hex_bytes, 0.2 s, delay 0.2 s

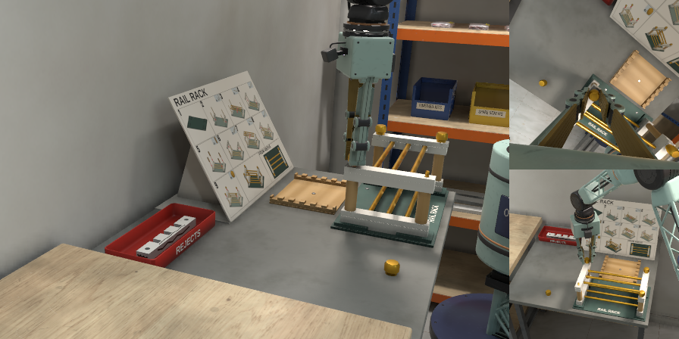R 220 345 1144, 0 100 0, -11 0 99, 28. Base. Camera 1316, 1 32 95, 100 -3 0

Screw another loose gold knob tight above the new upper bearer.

800800800800800800EA8800800800
